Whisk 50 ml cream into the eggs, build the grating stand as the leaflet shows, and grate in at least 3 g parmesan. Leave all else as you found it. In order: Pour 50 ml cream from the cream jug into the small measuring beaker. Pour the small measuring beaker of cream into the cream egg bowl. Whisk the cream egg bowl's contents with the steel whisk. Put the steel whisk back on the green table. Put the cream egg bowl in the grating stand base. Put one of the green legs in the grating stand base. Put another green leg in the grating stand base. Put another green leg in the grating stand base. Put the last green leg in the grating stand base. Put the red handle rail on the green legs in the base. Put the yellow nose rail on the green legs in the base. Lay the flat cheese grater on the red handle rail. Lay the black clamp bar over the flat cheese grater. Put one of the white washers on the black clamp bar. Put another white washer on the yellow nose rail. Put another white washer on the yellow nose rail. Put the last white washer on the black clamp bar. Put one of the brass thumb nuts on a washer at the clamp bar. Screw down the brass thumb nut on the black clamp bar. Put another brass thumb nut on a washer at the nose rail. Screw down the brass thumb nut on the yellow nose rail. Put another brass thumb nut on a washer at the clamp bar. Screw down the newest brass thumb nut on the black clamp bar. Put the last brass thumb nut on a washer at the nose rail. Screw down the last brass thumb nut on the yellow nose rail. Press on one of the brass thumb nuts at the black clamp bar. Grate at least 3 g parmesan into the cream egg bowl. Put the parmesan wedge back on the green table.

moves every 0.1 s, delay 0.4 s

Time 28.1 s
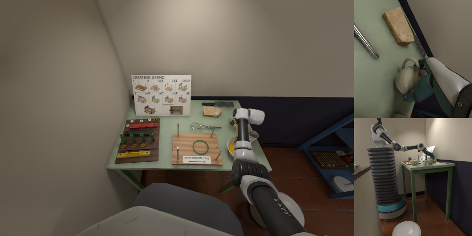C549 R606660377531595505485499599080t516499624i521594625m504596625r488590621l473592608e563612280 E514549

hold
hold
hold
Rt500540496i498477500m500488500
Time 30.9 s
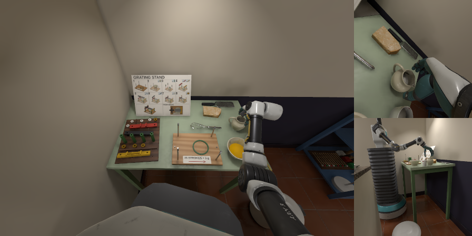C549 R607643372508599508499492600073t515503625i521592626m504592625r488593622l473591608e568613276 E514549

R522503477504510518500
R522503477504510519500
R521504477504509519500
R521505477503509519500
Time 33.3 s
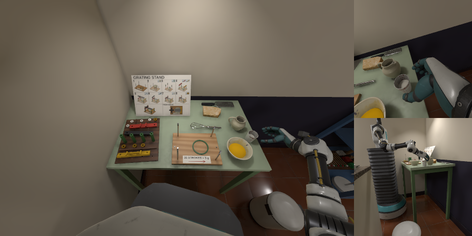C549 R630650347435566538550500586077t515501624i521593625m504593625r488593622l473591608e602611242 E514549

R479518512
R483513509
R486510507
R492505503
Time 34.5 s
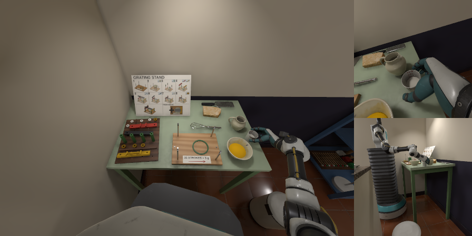C549 R620660353435566538550500586077t515501624i521593625m504593625r488593622l473591608e594616248 E514549

R499498499t500507500i500494500m500495500r500495500l500495501
Rl500495501
Ri500494500m500495500r500495500l500496500
Rt500506500i500494500m500495500r500495500l499501499
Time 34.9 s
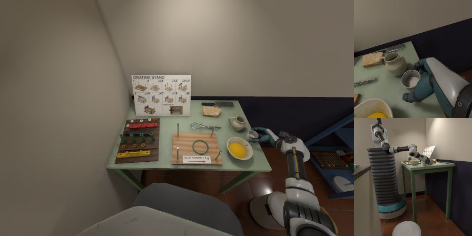C549 R620660353435566538550500586077t515501624i521593625m504593625r488593622l473591608e594616248 E514549

Rt500505500i500494500m500495500r500495500l499503498
Rt500505500i500494500m500495500r500495500l499507498
Rt500505500i500495500m500495500r500495500l499508498
Rt500505500i500495500m500495500r500495500
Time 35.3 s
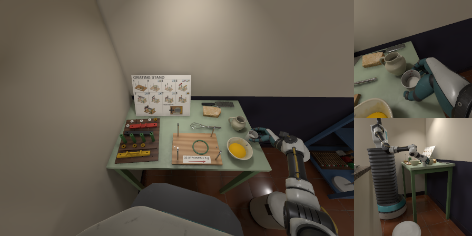C549 R620660353435566538550500586064t515507624i521586625m504587625r488588622l474583611e594616248 E514549

Ri500495500m500495500r500495500
Rt500499500i500501500m500495500r500495500
Ri500501500m500495500r500495500
Rt500505500i500498500m499500500r500496500
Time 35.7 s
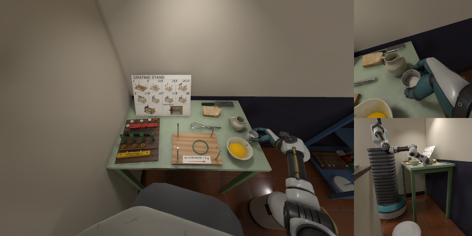C549 R620660353435566538550500586051t515514624i521579625m504580625r488580622l473589609e594616248 E514549

Rt500512499i500494499m500500499
Rt500516498i500492499m500499499
Rm500497499
Rm500495499r500498500
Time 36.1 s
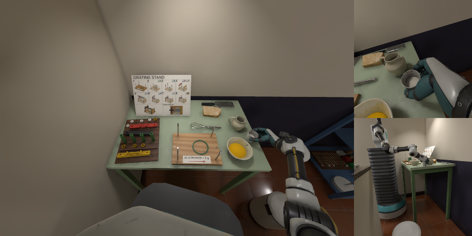C549 R620660353435566538550500586051t515512624i521579625m504577626r488575622l472590609e594616248 E514549

Ri499492499
hold
hold
R499488499500499500500
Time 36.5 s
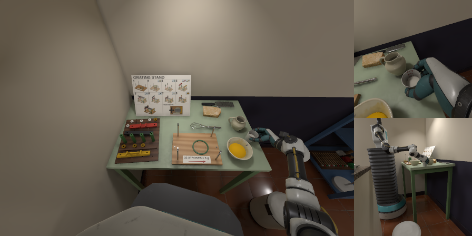C549 R620660353435566538550500586048t515516624i521578625m504579625r488574622l472590609e594616248 E514549

R498478499501497499500
R494469498501490498500
R488468496502484497500
R484468495502480497500
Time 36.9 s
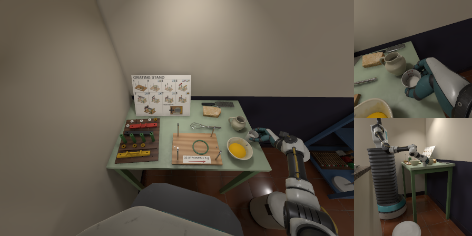C549 R620660353435566538550500587048t515515624i521578625m504578625r488573622l472590609e594616248 E514549

R482471493502479497500
R480473492503479497500
R480474490503480496500
R480476489503480496500
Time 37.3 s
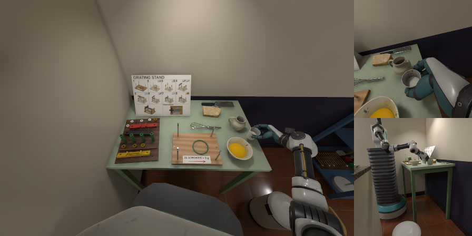C549 R617649352432568528535497594048t515515624i521578625m504578625r487573622l472590609e597613248 E514549

R480478489503480496500
R479480490504479496500
R480482490504480495500
R481485490504480494500
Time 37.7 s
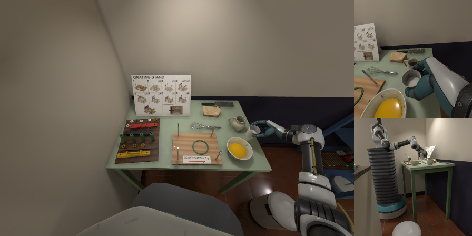C549 R611641348430570514512493599048t515515624i521578625m504578625r487573622l472590609e599611250 E514549

R482488489504480494500
R483492490504480494500
R485497490504481494500
R487504492504481493500
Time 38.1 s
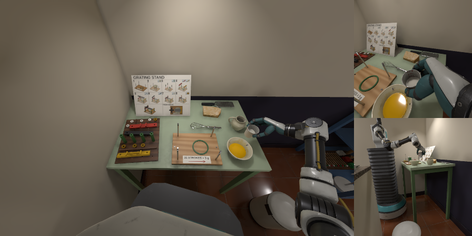C549 R604635344433574499486488598048t515515624i521578625m504578625r487573622l472590609e600609252 E514549

R490510493503482494500
R493509496502487496500
hold
hold
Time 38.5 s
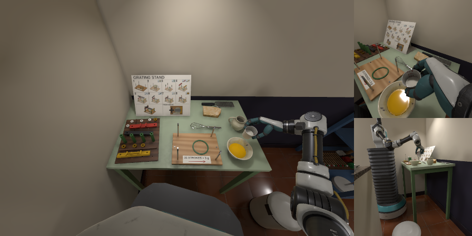C549 R599633340441579487461485591048t515515624i521578625m504578625r487573622l472590609e599608256 E514549

Rr500497499
hold
R498499500504500497500
R496501500510501493500
